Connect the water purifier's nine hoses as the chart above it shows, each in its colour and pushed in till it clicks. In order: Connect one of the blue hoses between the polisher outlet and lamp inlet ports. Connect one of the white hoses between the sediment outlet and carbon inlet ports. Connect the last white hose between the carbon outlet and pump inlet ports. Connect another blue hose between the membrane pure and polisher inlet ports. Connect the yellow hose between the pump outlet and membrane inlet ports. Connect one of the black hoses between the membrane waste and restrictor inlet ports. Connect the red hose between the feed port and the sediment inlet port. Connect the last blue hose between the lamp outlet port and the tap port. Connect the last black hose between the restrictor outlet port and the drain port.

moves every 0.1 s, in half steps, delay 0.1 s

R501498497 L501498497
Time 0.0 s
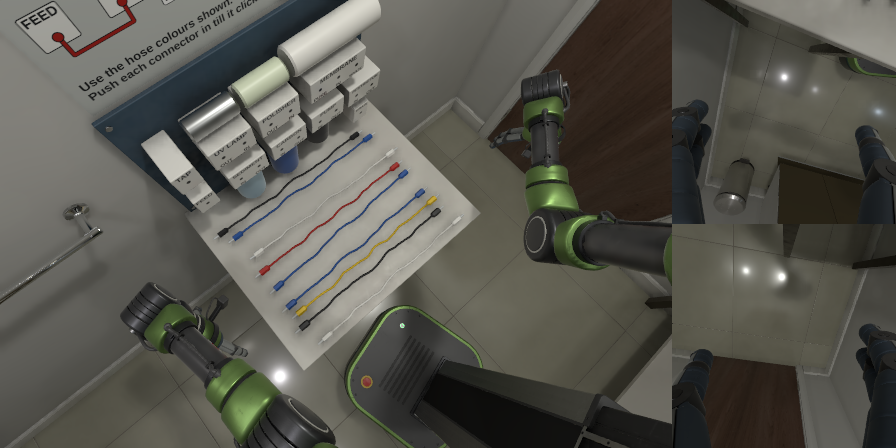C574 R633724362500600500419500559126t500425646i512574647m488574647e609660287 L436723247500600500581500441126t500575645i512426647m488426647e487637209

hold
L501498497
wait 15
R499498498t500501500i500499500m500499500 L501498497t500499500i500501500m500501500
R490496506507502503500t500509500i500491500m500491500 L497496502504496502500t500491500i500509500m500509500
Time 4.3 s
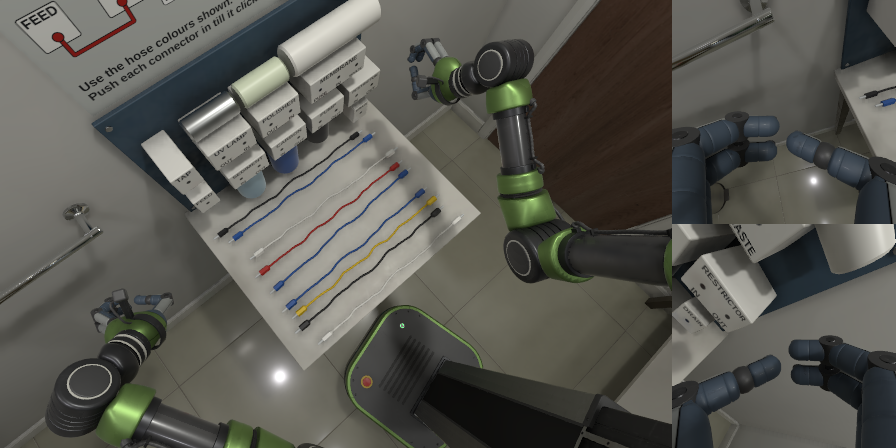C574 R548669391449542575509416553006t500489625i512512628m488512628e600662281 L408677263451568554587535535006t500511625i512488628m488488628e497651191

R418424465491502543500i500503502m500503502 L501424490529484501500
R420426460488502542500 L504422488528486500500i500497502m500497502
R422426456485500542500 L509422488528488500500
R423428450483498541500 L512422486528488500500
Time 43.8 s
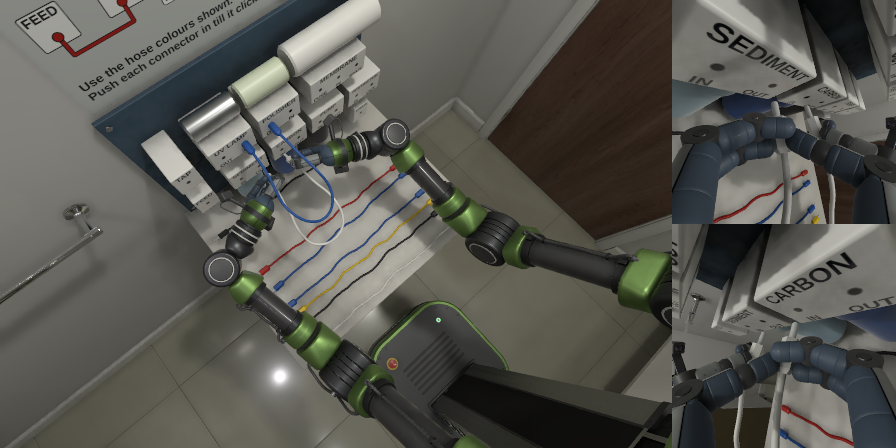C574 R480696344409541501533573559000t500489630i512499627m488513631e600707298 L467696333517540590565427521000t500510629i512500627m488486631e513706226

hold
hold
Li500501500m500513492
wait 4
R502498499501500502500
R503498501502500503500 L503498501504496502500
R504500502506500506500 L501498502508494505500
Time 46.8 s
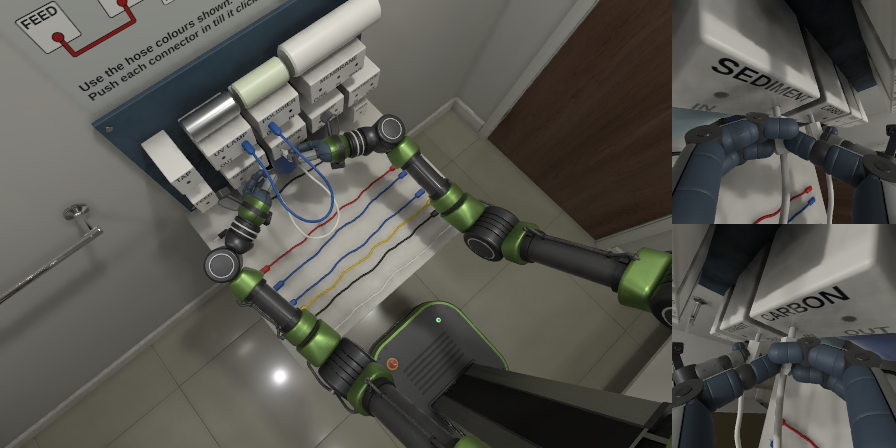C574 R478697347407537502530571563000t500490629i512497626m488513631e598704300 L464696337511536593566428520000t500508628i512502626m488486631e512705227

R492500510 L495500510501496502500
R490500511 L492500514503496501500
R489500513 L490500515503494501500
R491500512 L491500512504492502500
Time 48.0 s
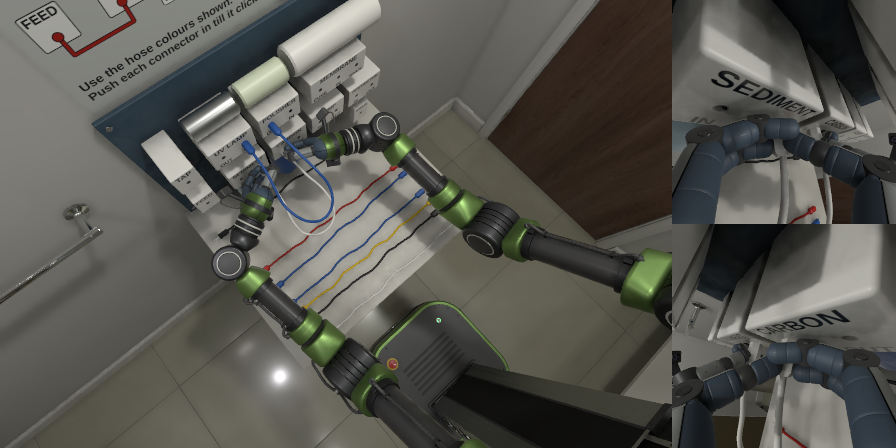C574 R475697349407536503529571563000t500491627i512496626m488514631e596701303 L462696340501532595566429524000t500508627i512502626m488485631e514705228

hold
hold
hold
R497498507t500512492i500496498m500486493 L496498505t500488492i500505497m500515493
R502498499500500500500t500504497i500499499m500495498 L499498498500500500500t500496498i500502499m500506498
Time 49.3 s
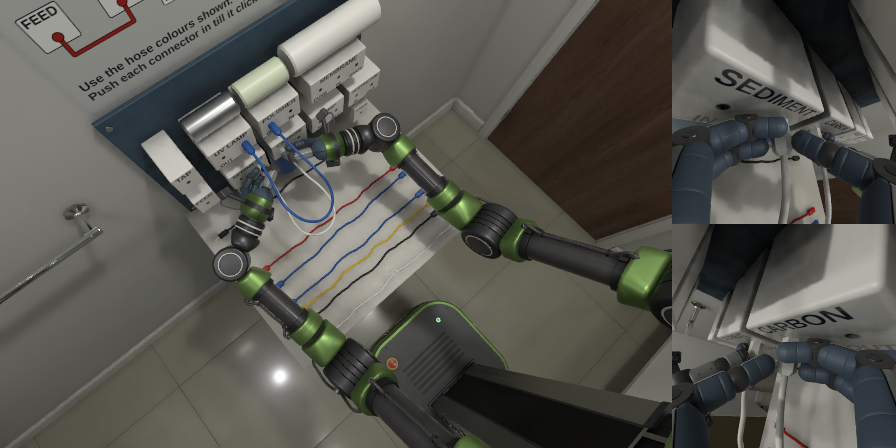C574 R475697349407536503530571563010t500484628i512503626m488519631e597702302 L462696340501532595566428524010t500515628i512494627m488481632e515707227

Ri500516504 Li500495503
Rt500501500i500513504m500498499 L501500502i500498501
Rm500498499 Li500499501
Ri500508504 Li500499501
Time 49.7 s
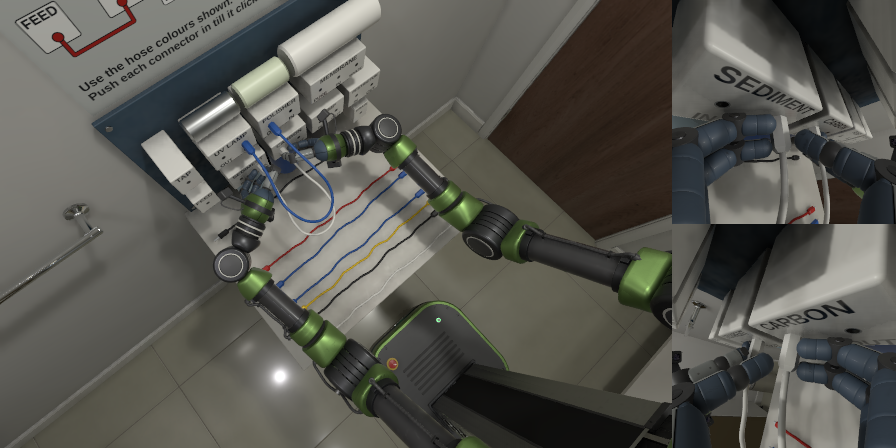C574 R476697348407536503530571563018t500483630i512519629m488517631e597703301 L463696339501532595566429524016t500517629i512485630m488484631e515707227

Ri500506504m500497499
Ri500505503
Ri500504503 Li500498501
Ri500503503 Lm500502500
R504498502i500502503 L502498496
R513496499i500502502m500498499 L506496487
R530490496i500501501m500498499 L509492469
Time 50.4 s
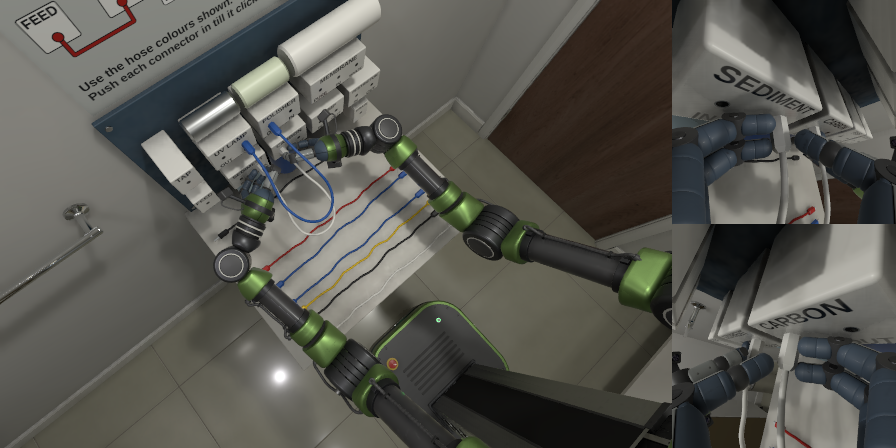C574 R476697348407537504531571563017t500483629i512519632m488516631e597703301 L463696339500532595566429524016t500517629i512484631m488484631e515707227

R553484491i500500501 L510486447i500500499
R566490498502506496500i500496498m500501500 L496492435497494502500m500500499
R568508513504516488500 L468514435488484503500m500499500
R559530528508526481500i500496497 L443536448483476503500i500501500
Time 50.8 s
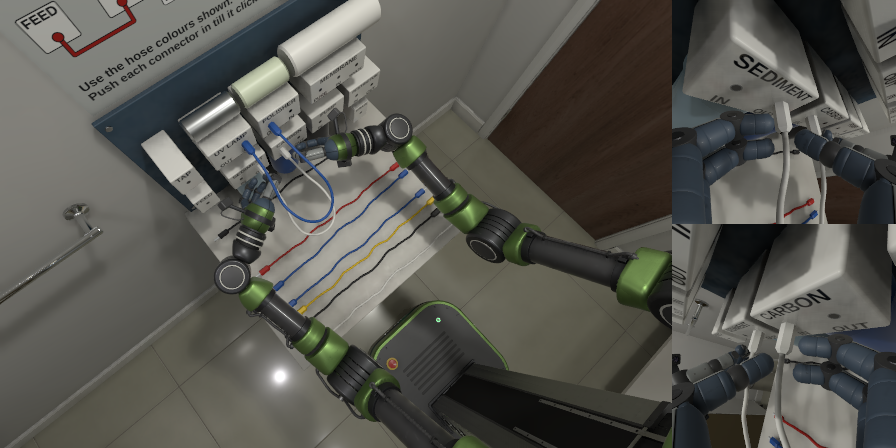C574 R483695348407537504531571563017t500483629i512520633m488514630e602707299 L463695332500533594566429525015t500517629i512484631m488485631e517711222

R547548539507532477500 L428552462479470503500
R545552536506534475500 L438554463477468504500
R551550523508534474500 L458546453477468504500
R563542504508534474500 L486532438475468506500
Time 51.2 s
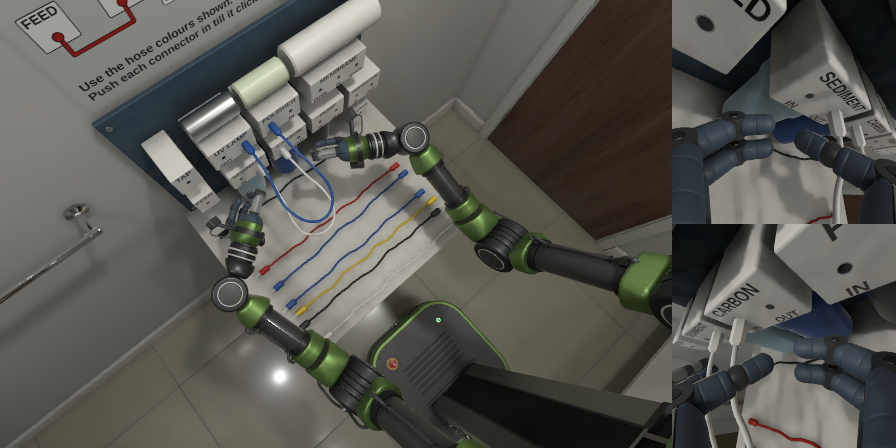C574 R493703355415548522551563559015t500483629i512516630m488515630e608713295 L451703323483544588561434544015t500517629i512485631m488485631e518713218

R576534487509536476500 L511520426476468507500
R586528472509536476500 L532510413475468508500
R591524462508536474500 L547506404475468508500
R595522457506534475500 L559502399475468508500
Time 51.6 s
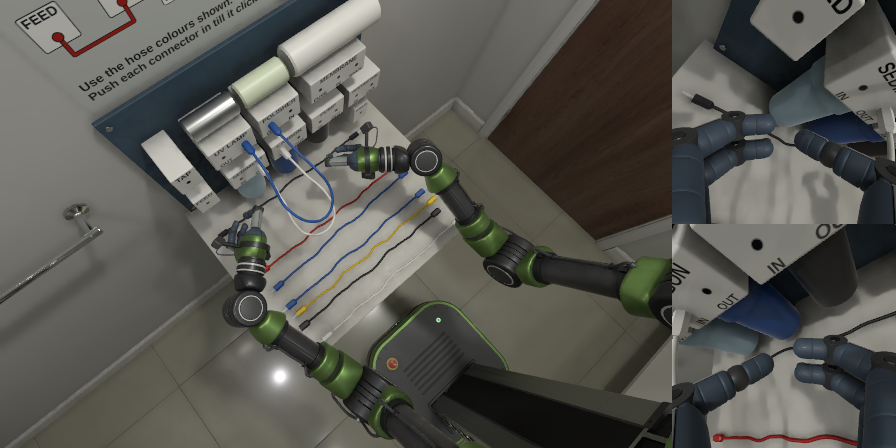C574 R506710354431559542572551548015t500483629i512516630m488515630e616720285 L451709310465555576553445565015t500517629i512485631m488485631e527720211

R598522453505534474500 L567500399475468506500
R600524449503534475500 L572502403474470507500
R599524447502536473500 L574508406473470505500
R596526447502536473500 L572514415473470505500
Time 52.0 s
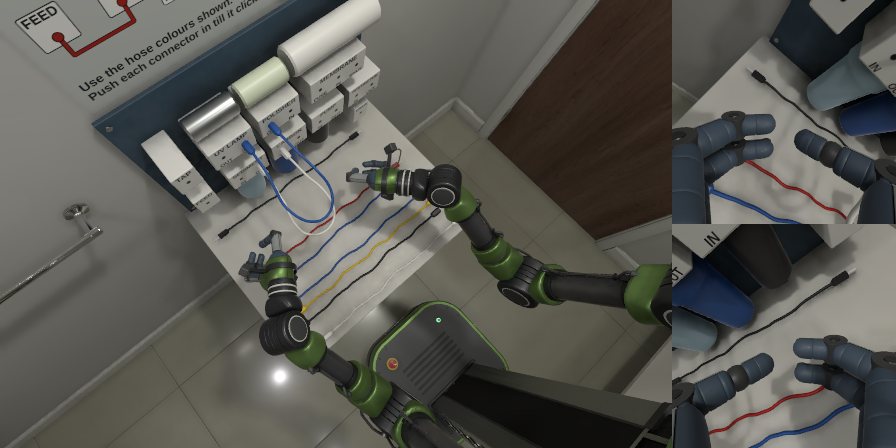C574 R521714347448566555586538535015t500483629i512516630m488515630e626726274 L460709294451563560542457580015t500517629i512485631m488485631e542726201

R593526449502536473500 L573522423473470505500
R589530451501536471500 L572530433470470504500
R585532451500536472500 L573536442470470504500
R583534452500536472500 L572542450470468504500
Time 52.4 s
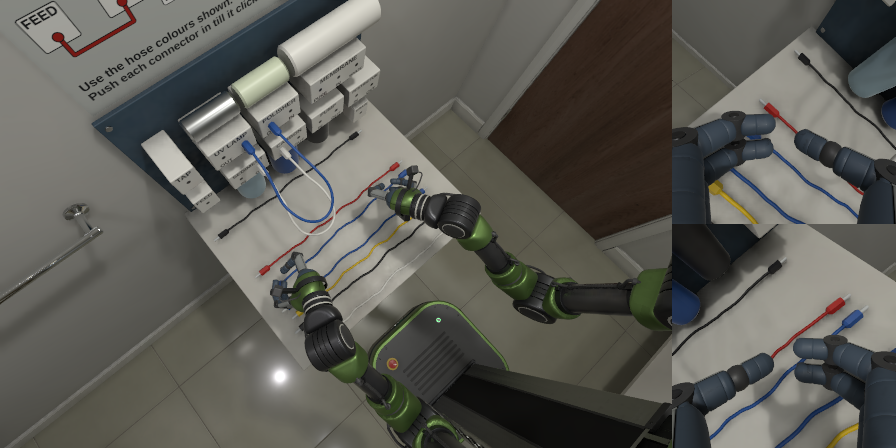C574 R541720337476572566597521513015t500483629i512516630m488515630e635728265 L474714277438570535525475594015t500517629i512485631m488485631e555729192

R583534452500534472500 L571548455470468504500
R583536452497534472500 L571550455472470503500
R583536452497536472500 L571550455471470501500
R584538454497536472500 L572550452471468501500
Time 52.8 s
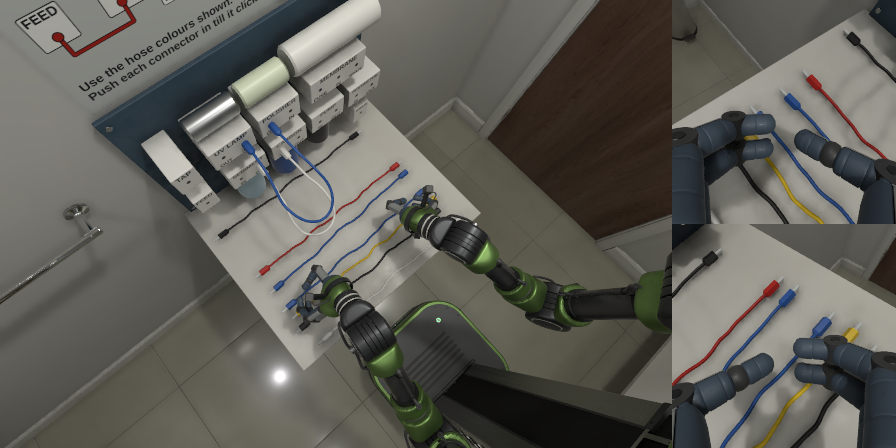C574 R557726329502574568600505491015t500483629i512516630m488515630e641729260 L487722268432573509506493600015t500517629i512485631m488485631e563729184

R587538455497536472500 L573552451471468501500
R584536457496534474500 L569548452472470500500
R577532461496530477500 L562544456475472501500
R562526467496524481500 L550534463479478501500
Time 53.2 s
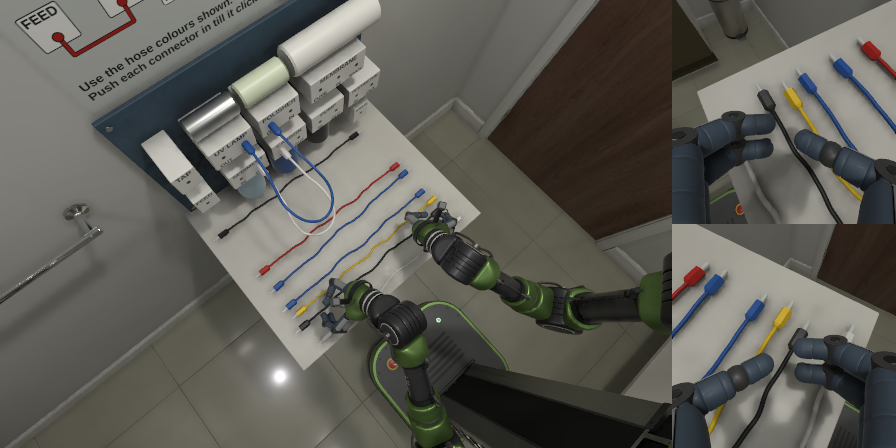C574 R573733321529572563595488470015t500483629i512516630m488515630e647729257 L500732259433572483487511599015t500517629i512485631m488485631e564729178

R548522476496520486500 L539526472484482500500
R532514483498514489500 L525516480490488499500
hold
L505502497
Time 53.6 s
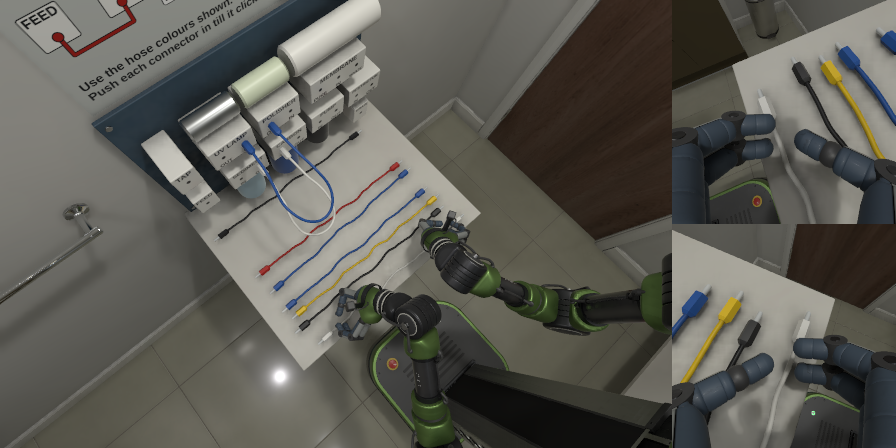C574 R582737316543570557589479459015t500483629i512516630m488515630e650729257 L507736253435569469476520595015t500517629i512485631m488485631e563729176

hold
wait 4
L502498496
hold
hold
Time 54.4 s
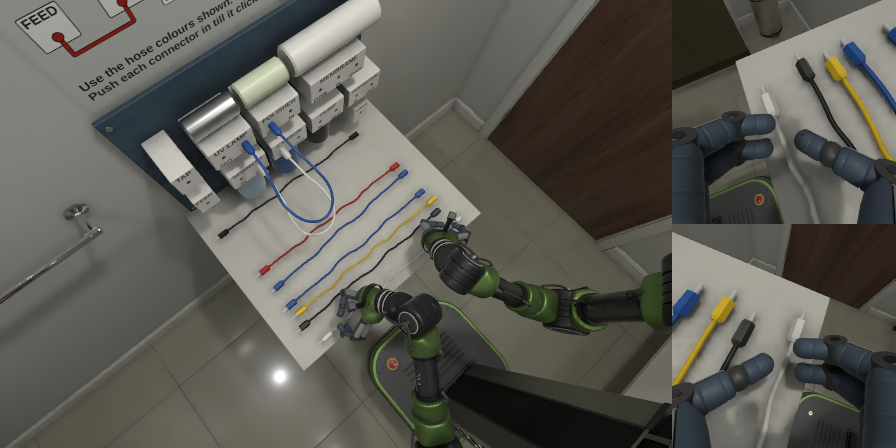C574 R583737316545569556588478457015t500483629i512516630m488515630e650729257 L508737253436569467475522594015t500517629i512485631m488485631e563729176

hold
R510502505 L493502492
R519506512500502500500 L485506483499502498500
R530514519 L475514473499504498500
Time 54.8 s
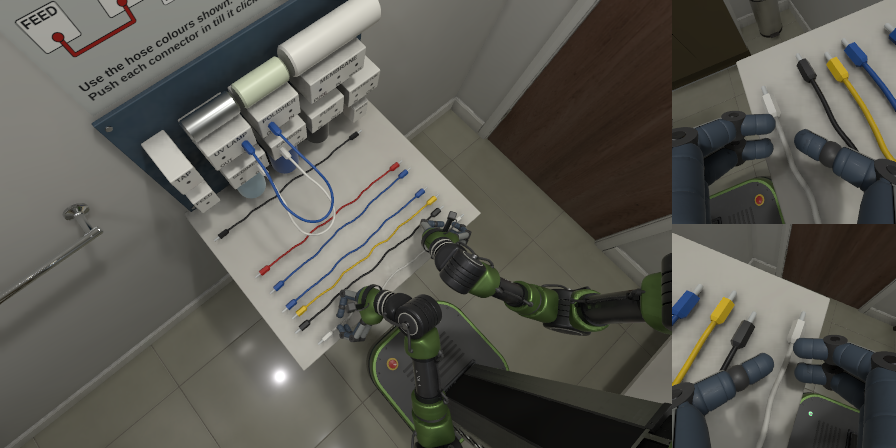C574 R584737316545569556588478457015t500483629i512516630m488515630e650729257 L507738252436569467475522594015t500517629i512485631m488485631e563729176

R536520525500504500500 L470518469
R536528525 L468526470500504500500
R531530521500504500500 L474530476500504500500
R523528514 L482526483
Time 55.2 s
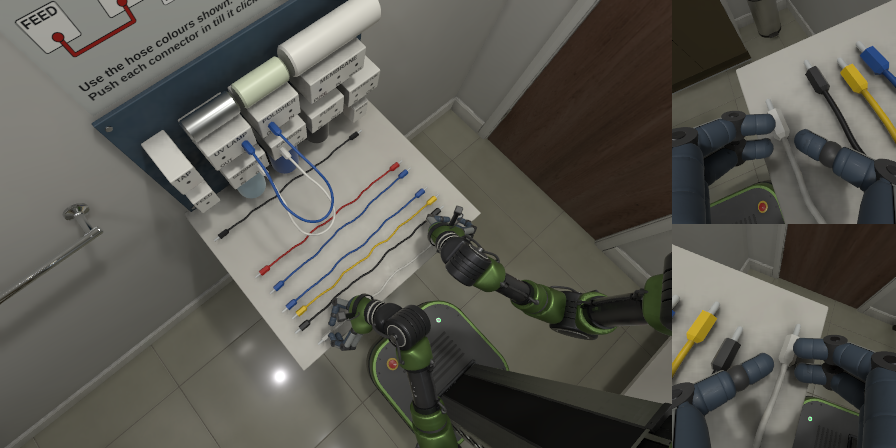C574 R589741320546570555587478456015t500483629i512516630m488515630e654729255 L503741247436570468477522595015t500517629i512485631m488485631e566728171

R511520507 L492520491
R505514501 L497514495
R502510499 L501512497
R502506499
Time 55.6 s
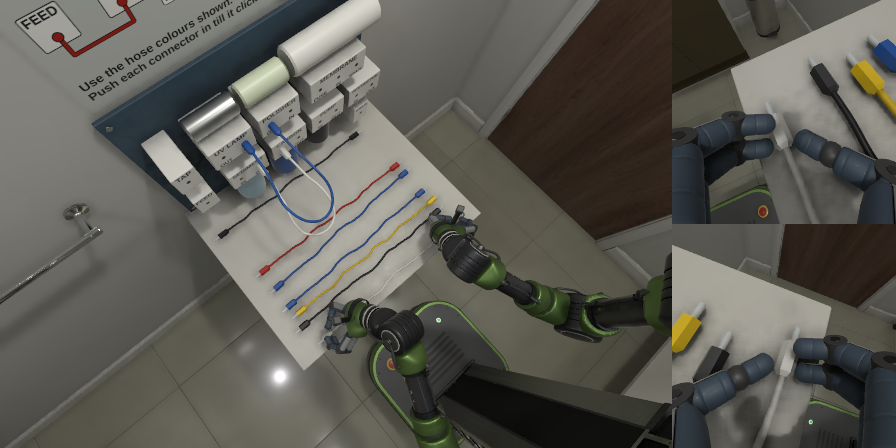C574 R592745322547570554586477455015t500483629i512516630m488515630e657728253 L500745245436570469478523595015t500517629i512485631m488485631e568727168

hold
Rm500500501
Rt500504500i500496500m500497501 Lt500496500i500504500m500504500
Rt500505500i500495500m500496501 Li500505500m500505500
Lt500496500i500505500
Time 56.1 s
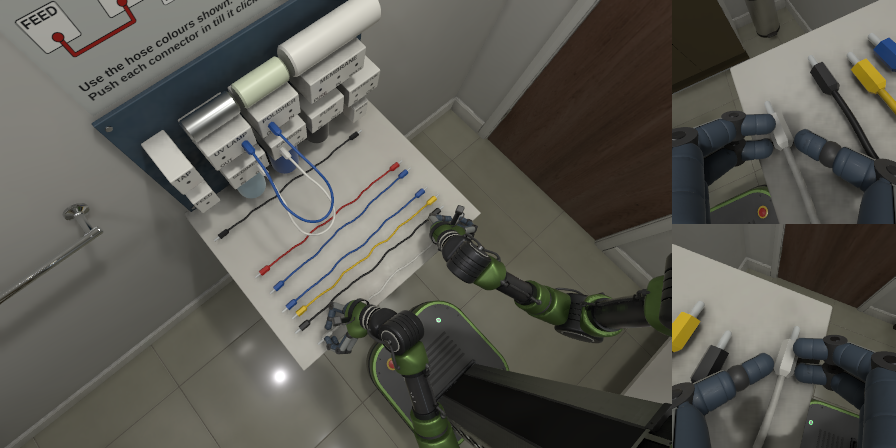C574 R592746322547569555586477455014t500484629i512515630m488515630e657728253 L500745245435570469478522595015t500516629i512485631m488484630e568727168

Rt500499500i500495500m500500501 Lt500496500i500505500m500505500
R500504500t500499500i500495500m500501500 Lt500501500i500505500m500500499
Ri500495500 Li500505500m500500499
Ri500495500 Lt500499500i500502500m500501500
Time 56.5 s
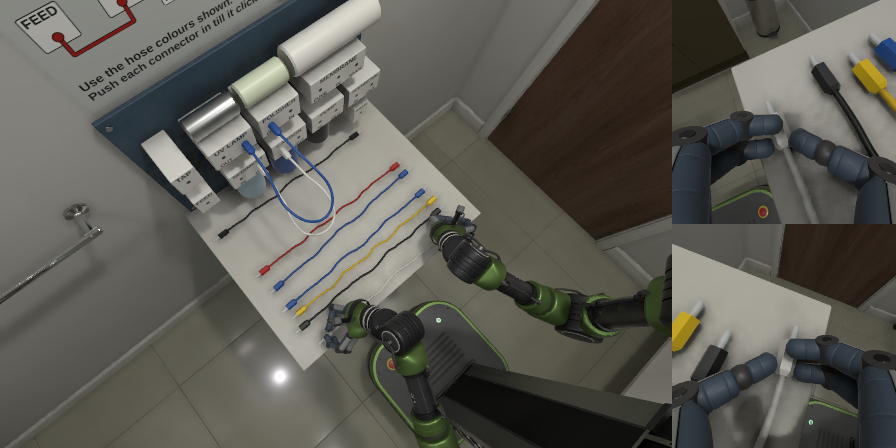C574 R592745322547570555586478455009t500485630i512509630m488515631e657728253 L500745245435570469478522595008t500513630i512491631m488486631e568727168

Ri500500501 Lt500492496i500504498m500506498
Rt500508496i500497498m500494498 Lt500485491i500508495m500511495
Rt500514490i500493495m500489494 Lt500482486i500512492m500515492
Rt500518486i500488492m500485492 Lt500485489i500509494m500516491
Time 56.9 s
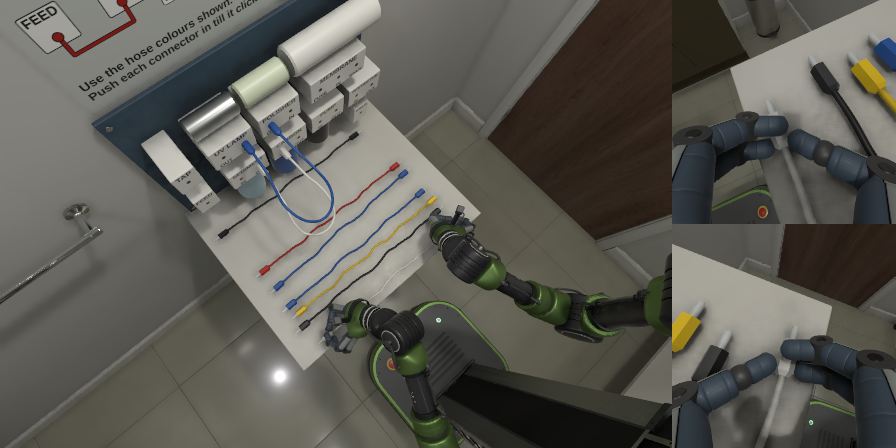C574 R592745322547569555586478455007t500486629i512506630m488515630e657728253 L500745245435570469478522595003t500510628i512496628m488486630e568727168

Rt500514489i500491494m500485492 Lt500488492i500506496m500518490
Rt500512493i500495498m500483491 Lt500487492i500505498m500517491
Rt500510495i500495498
hold
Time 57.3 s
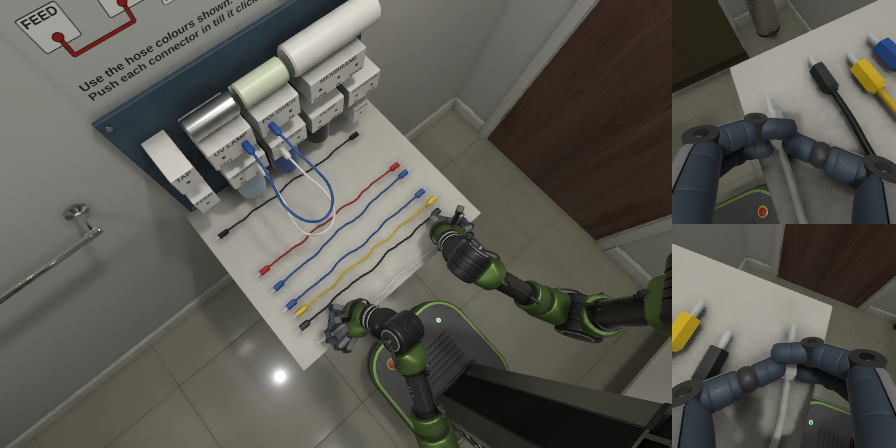C574 R592746322547570555586478455000t500493624i512499625m488515630e657728253 L500745246435570469478522595000t500507625i512501625m488485631e568727168

Rm500482490
L500500500
hold
hold
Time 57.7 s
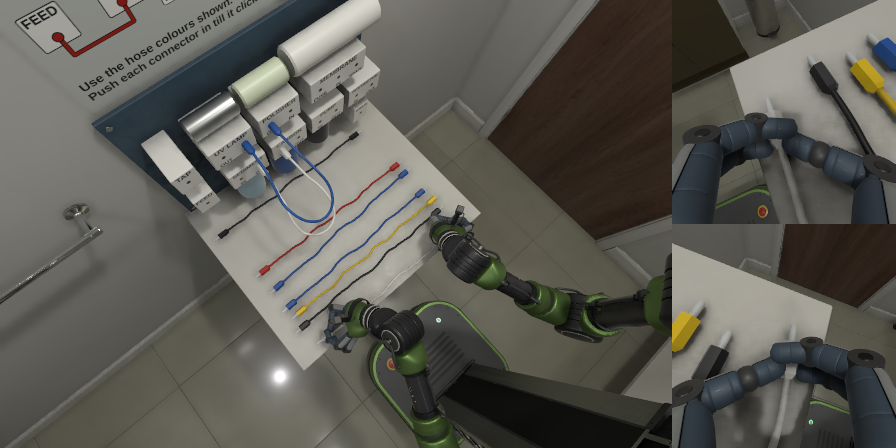C574 R592745322547570554586477455000t500493625i512499625m488515630e657728253 L500745246436570469478522595000t500507625i512501626m488485631e568727168

hold
Rt500510495i500495497m500481489
hold
hold
hold
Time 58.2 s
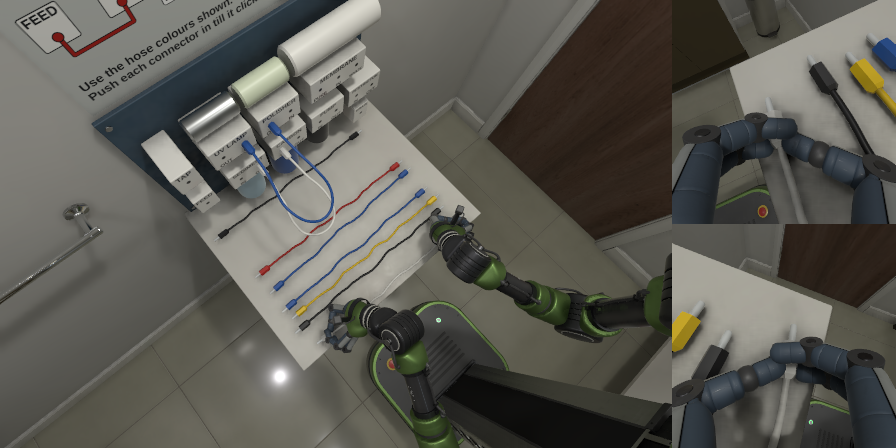C574 R592745322547570554586477455000t500493625i512499626m488515630e657728253 L500745246436570469478522595000t500507626i512501626m488485631e567727169

Ri500496497
Rt500510495i500495497m500480488 Lt500495496i500502499m500509496
Lt500501500i500499500m500501500
Lt500503500i500497500m500499500
L500500500t500504500i500496500m500497500
Lt500504500i500496500m500495500
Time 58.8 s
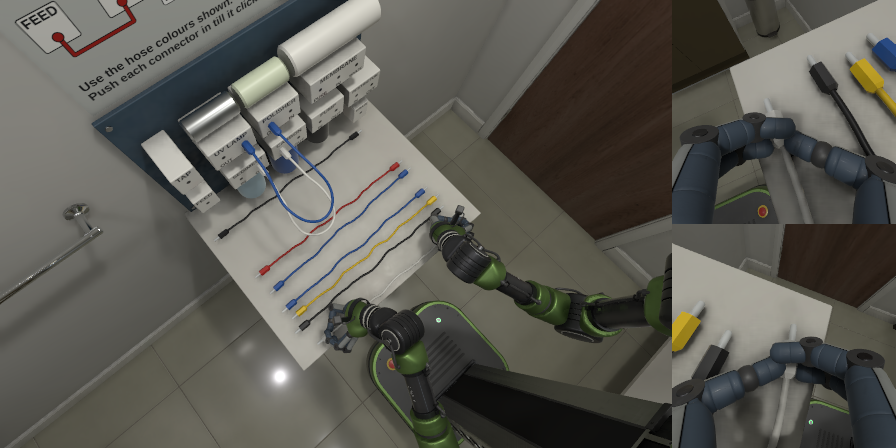C574 R592745322547570554586477455000t500492626i512499626m488515631e657728253 L500745246436570469478522595000t500509626i512500626m488485631e567727169

Rt500510496m500480487 Li500496500m500495500
Lt500501500m500495500
Lt500502501i500492502m500499500
Rt500511495i500494496m500479486 L501498497t500503502i500491503m500504500
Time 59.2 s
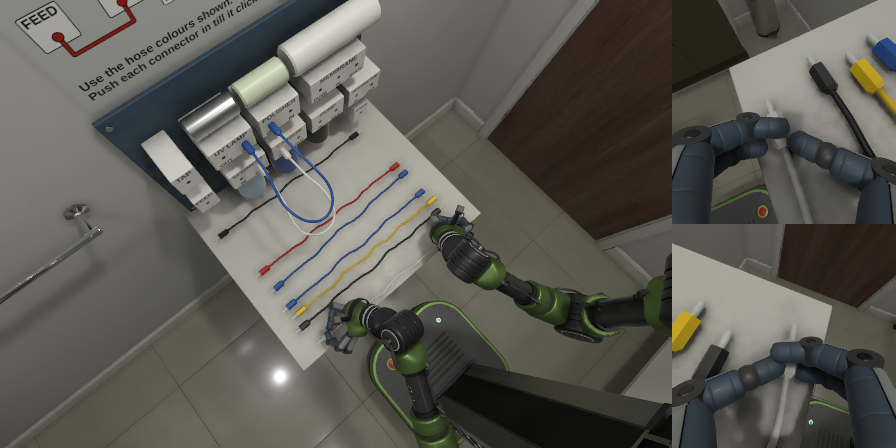C574 R592745322547570554586477455000t500492626i512499626m488515631e657728253 L500745246436570469478522595008t500512626i512495626m488479631e567727169

L499498494t500503503i500491504
L497500495
L497500495t500502502
L498502497
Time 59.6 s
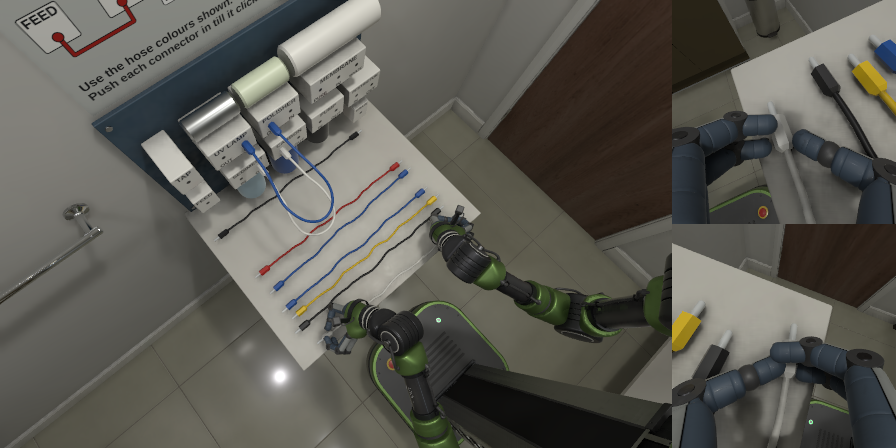C574 R592745322547570554586477455000t500493627i512499626m488515631e657728253 L500745245435570469478522595014t500515629i512486630m488483631e568727168

Li500499500
Rm500478485 L500504500m500501500
Lt500495500i500505500m500505500
Li500505500
Lt500495500
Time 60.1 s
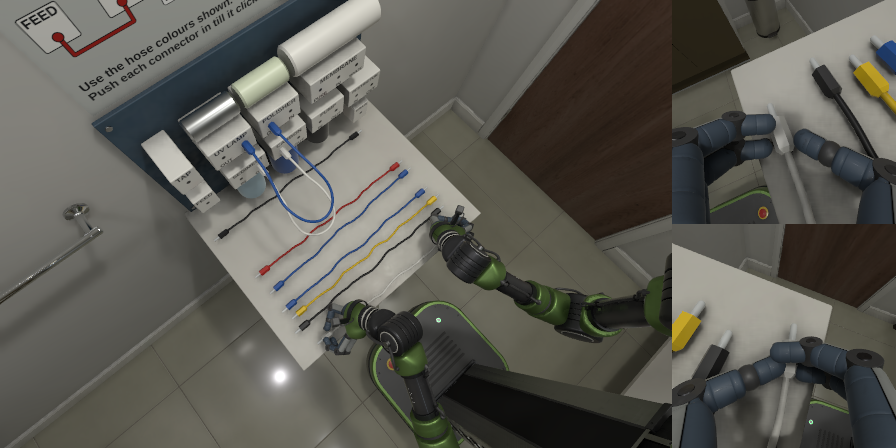C574 R592745322547570554586478455000t500493627i512498626m488515631e657728253 L499745245435570469478522595015t500516630i512485630m488484631e568727168

Lt500501500i500505500m500501500
Rt500510496m500478484 L500504500i500505500
Li500505500
Lt500499499i500499500
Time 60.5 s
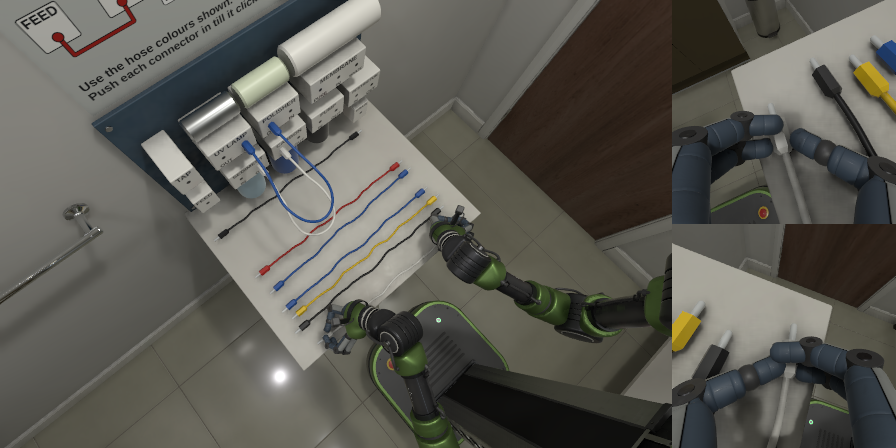C574 R592745322547570554586478455000t500493627i512498627m488515631e657728253 L499745245435570469478523595009t500514630i512491630m488484631e568727168

Lt500491495i500504498m500506497
Lt500484489i500508494m500512494
Lt500482487i500512492m500515492
Lt500486490i500509494m500516491
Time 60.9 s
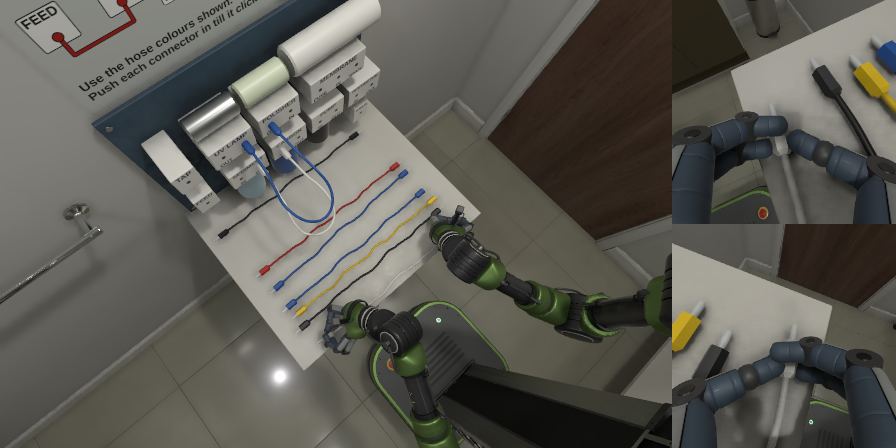C574 R592745322547570554586478455000t500492627i512498627m488515631e657728253 L499745245435570469478522595005t500511628i512494629m488485630e568727168

Lt500489494i500506497m500518491
Lm500518490
hold
Li500505497m500519489
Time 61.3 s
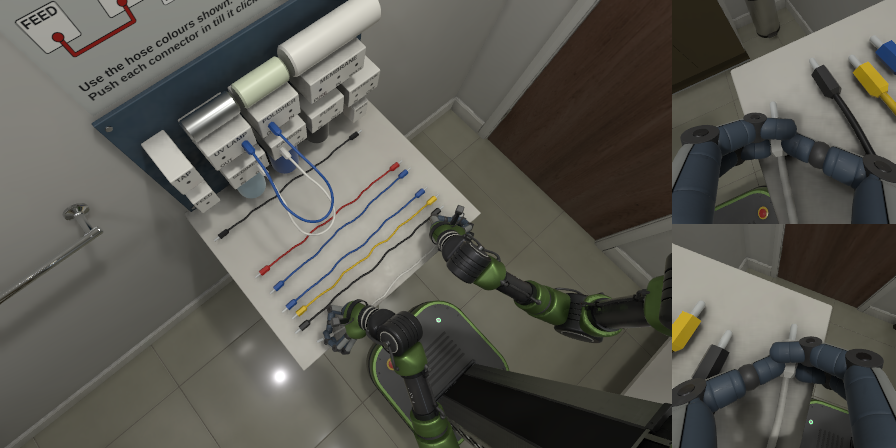C574 R592745322547570554586478455000t500492627i512498627m488515631e657728253 L499745245435570469478522595000t500507625i512500626m488484631e568727168

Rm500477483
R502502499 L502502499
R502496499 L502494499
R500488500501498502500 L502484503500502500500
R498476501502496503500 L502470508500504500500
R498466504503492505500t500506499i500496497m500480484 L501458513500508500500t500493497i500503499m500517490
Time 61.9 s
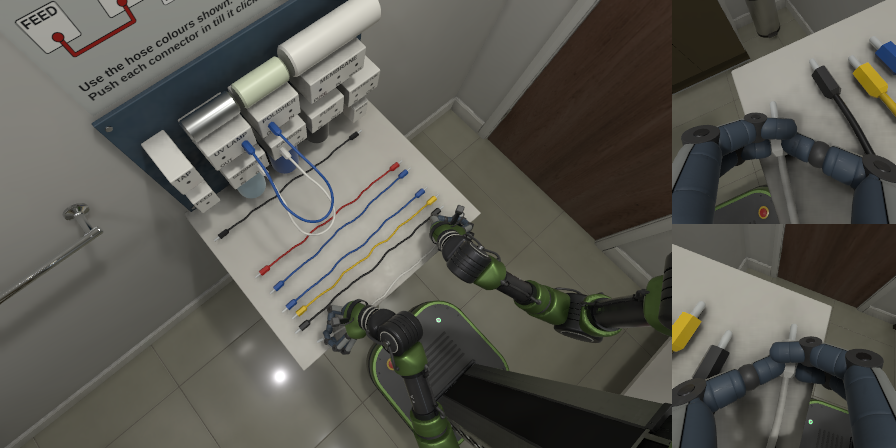C574 R592745322547570555586478455000t500492627i512498627m488515631e657729253 L499744245436570469478523595000t500507625i512501626m488484631e568727168

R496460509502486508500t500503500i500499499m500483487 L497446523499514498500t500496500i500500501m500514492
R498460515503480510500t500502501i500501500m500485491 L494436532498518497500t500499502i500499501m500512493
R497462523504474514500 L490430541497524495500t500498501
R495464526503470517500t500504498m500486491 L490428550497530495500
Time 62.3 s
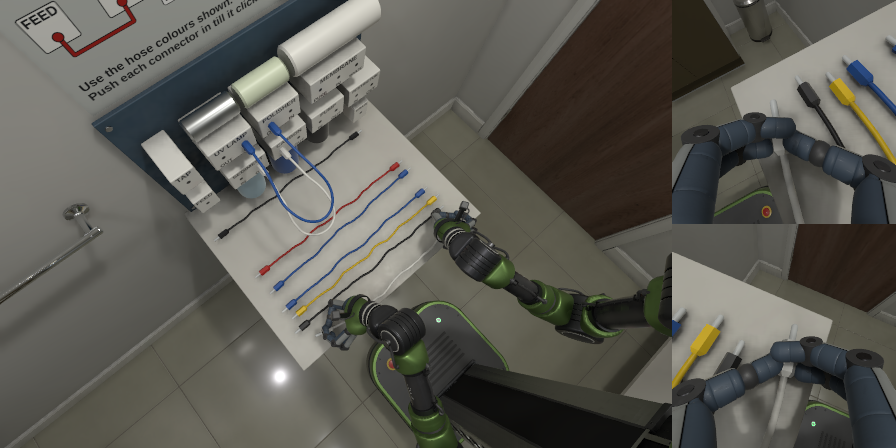C574 R591738324539571559591482461000t500490629i512499628m488515631e658728252 L499736249434570473486523596000t500508627i512500627m488485631e566728174

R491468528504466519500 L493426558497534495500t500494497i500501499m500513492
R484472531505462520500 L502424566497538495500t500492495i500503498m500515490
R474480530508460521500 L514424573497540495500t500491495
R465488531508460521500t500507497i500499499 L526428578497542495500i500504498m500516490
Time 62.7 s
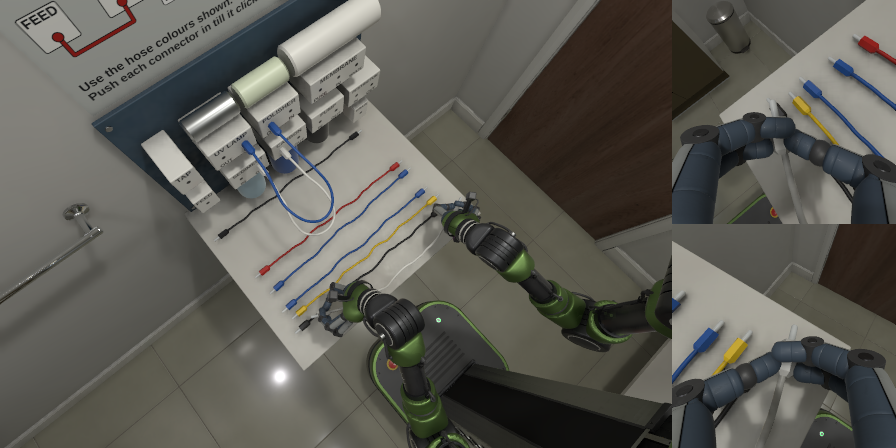C574 R588733329518573566598493481001t500489630i512500627m488514631e662727248 L498723260432572485506526596000t500508628i512500627m488485631e561729187

R454496528510460520500t500509495i500498498m500485490 L541432583497542495500t500490495i500505497m500518489
R445502526510460520500t500511494i500496498m500484489 L551438588497542495500t500493497i500503498m500517489
R440506524510462520500t500508496i500498499m500485490 L558446593497540495500t500491496i500504497m500518488
R436508525508462521500t500510495i500497498m500483489 L561456598497540495500t500489494i500506496m500519486
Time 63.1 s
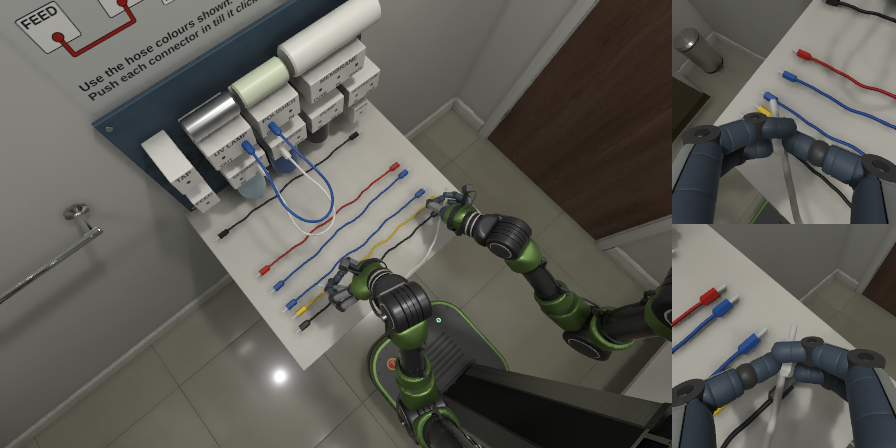C574 R580732335492570571600505506000t500490629i512499627m488514631e662727244 L504710275433574502532527591000t500507627i512501627m488485631e555728203

R433506521505466520500t500511493i500496497m500482488 L560470604496538493500t500490495i500505497m500519487
R432504520503468521500t500513492i500494496m500481487 L557480610496536493500t500490494i500505496m500520486
R432502520501472521500t500512493i500495497 L553492615495532491500t500488493i500506495m500521485
R433502517500474519500t500508496i500498498m500483488 L548502616495530491500
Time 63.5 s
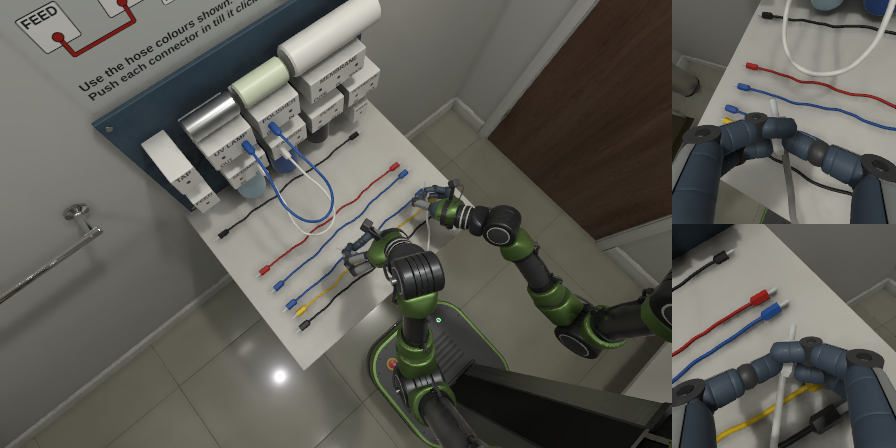C574 R567733339469565569595517527000t500491629i512498627m488514631e657728246 L514704295437576515553528580000t500507627i512501627m488485631e553723219

R435500516499478517500t500504499i500501500m500486490 L547512617495528491500i500507495
R436498513497480518500t500503500m500486491 L541518618495526491500
R431492513494480520500 L533520620496526493500
R422486514490480522500 L517516621496526493500
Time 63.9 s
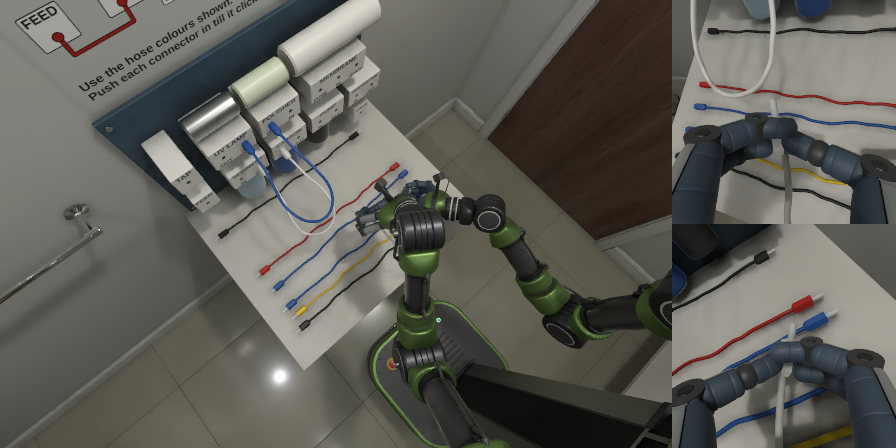C574 R554733343452561563587527540000t500490629i512499627m488514631e651729252 L523706317444580522568529568000t500507627i512501627m488485631e553717232

R408474518487478524500 L490508616497528495500t500488494m500522484
R399462519480478526500t500505497 L461494605498530497500
R397448515476480526500t500506497 L426478579501528497500
R402440512475482524500t500508496i500498499m500485490 L400464551503524501500
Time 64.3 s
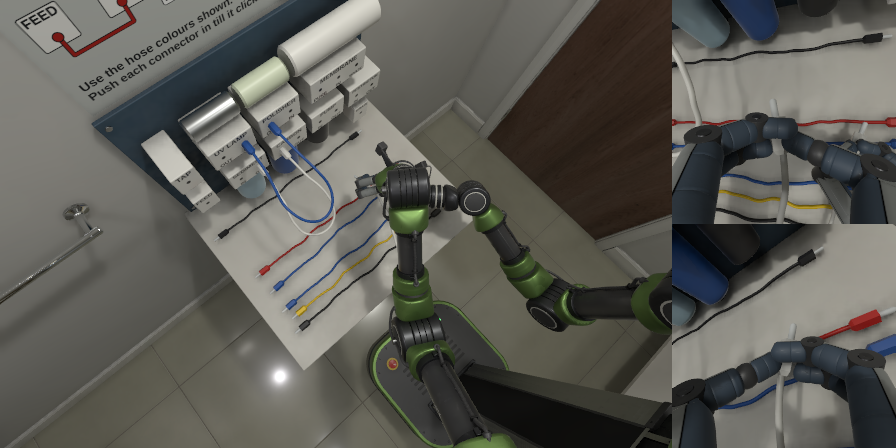C574 R538730346436557551576543548000t500490630i512499627m488514631e642729263 L523708338451582528579529554000t500507628i512501627m488485632e550708245

R410438510476486522500t500505498i500499500m500487491 L386456531505520501500
R420440511478488518500 L388456523505518501500
R434452511480490514500 L401464522505514501500
R451464511486492511500 L421474524504510502500t500491496i500506496
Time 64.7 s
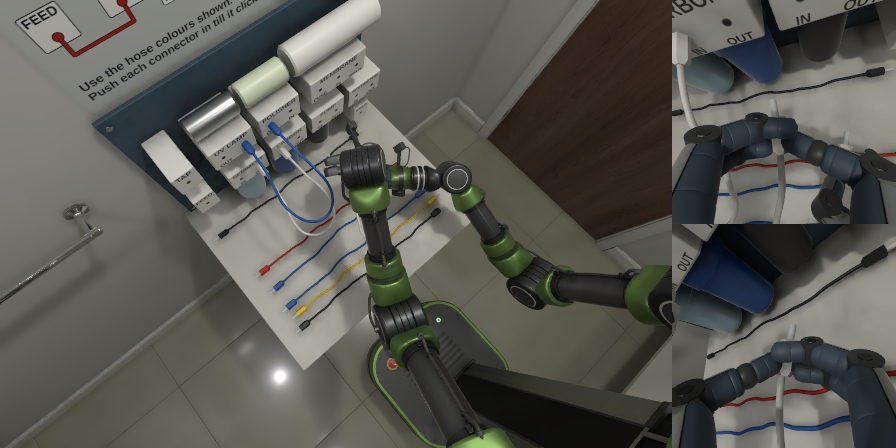C574 R523720348425555537566559547000t500490630i512499627m488514631e630726275 L507702346455582535585528544000t500507628i512501627m488485632e538699252

R468478510 L446484523t500494499i500503498m500519486
R482486509495498503500 L466490518t500498501i500501500m500516489
R493494504498500501500 L485494509i500500499
R498496501 Li500500499
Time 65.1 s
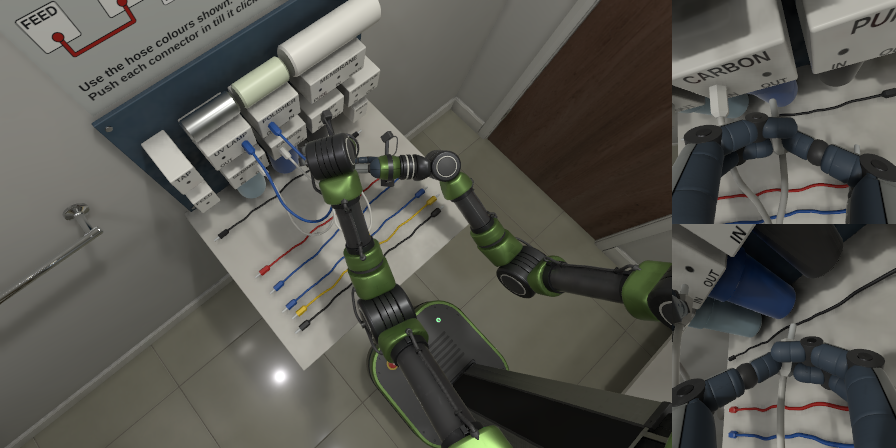C574 R514715350420553529560566545000t500490630i512499627m488514631e624724281 L493698351456581539587528540000t500507629i512501628m488485632e531693255

Li500501499m500515490
L501498497
Lt500493497i500503498m500516489
Lt500491495i500504497m500518487
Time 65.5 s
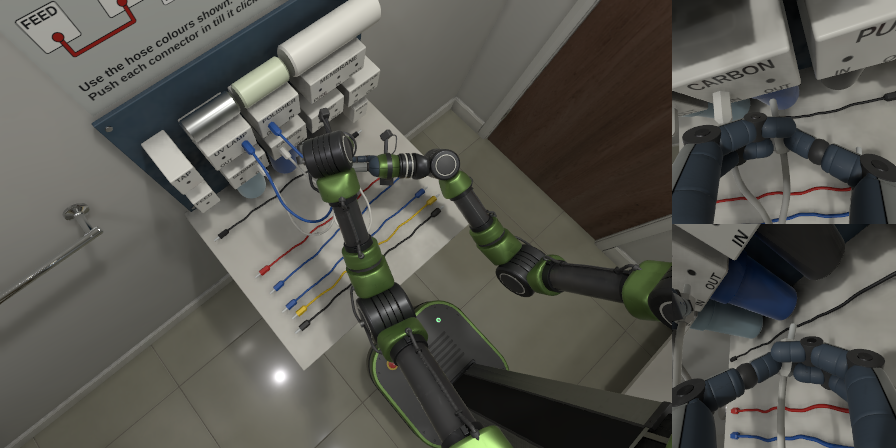C574 R513714351420553529560566544000t500490630i512499627m488514631e624723281 L492697352456581539587528540000t500509630i512500628m488485632e531692255

Lt500493496i500503498m500517488
R501498497 Lt500496498i500501499m500515490
Lt500496499
hold
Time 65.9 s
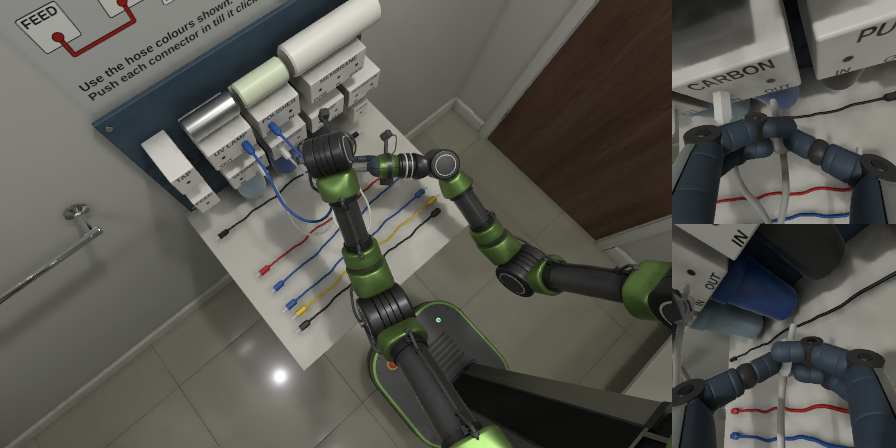C574 R513714351420553529560566544000t500490630i512499627m488514631e624723281 L492697352456581539587528540000t500508629i512501628m488485632e531692255

hold
hold
hold
hold
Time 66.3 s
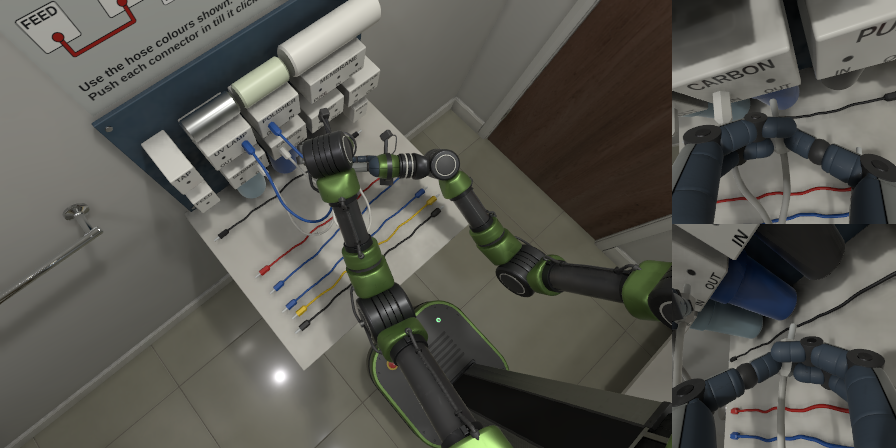C574 R513714350420553529560566544000t500490630i512499627m488514631e624723281 L492697352456581539587528540000t500509630i512501628m488485632e531693255

L494498506
L489500513
L488500514
L491500512500502500500
L493498509
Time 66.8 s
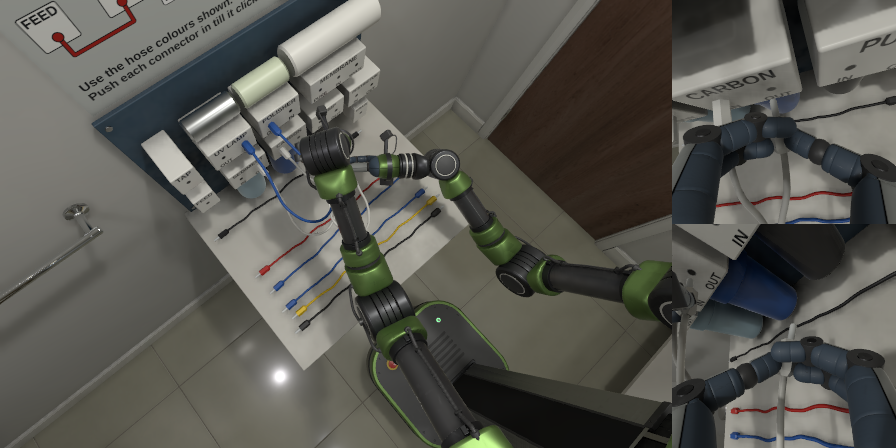C574 R513714350420553529560566544000t500490630i512499627m488514631e624723281 L490698354456581539587528540000t500509630i512501628m488485632e530691256

L494496506
L495498503
L495498503
L494496506
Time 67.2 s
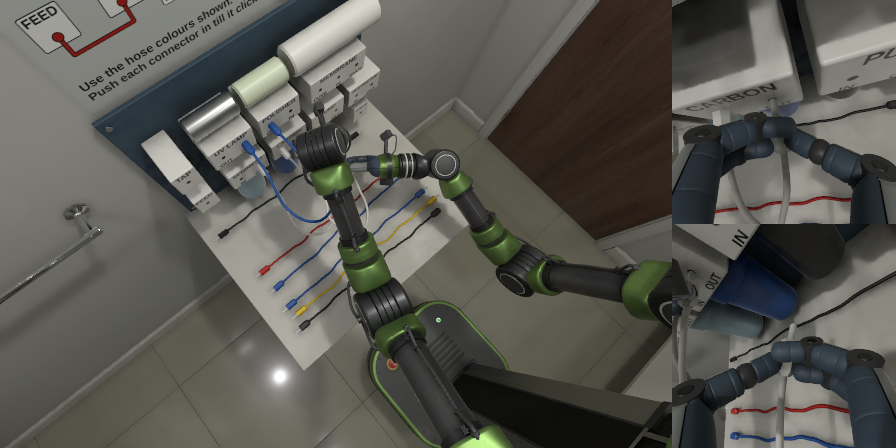C574 R513714350420553529560566544000t500490630i512499627m488514631e624723281 L489698356456581540588528539000t500509630i512501628m488485632e529689257

L494496506
Lt500495498
Lt500493497i500502498m500516489
Lt500491495i500504497m500518488
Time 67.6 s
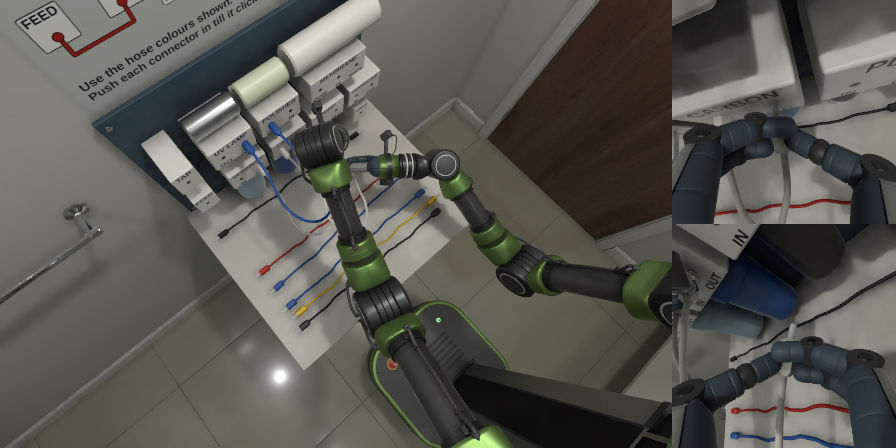C574 R513714350420553529560566544000t500490630i512499627m488514631e624723281 L488698357456581540588528539000t500509630i512501628m488485631e529688258

Lt500489494m500519487
Lt500488492i500506495m500520485
Lt500487491i500507494m500521484
Lt500486491m500522483
